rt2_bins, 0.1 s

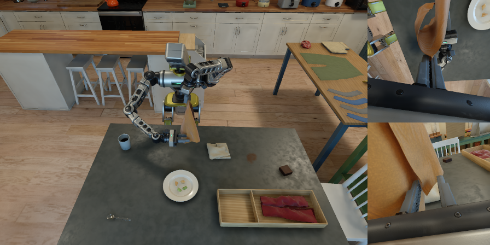R 480 75 172, -3 100 0, 100 3 0, 30. L 431 61 442, -6 -16 -99, 94 -35 0, 2. Base. Camera 1451 108 1210, -73 -4 -68, -5 100 -1

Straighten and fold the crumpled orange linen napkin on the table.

0 128 128 128 128 128 128 185 128 128 128 128 128 128 254 128 128 128
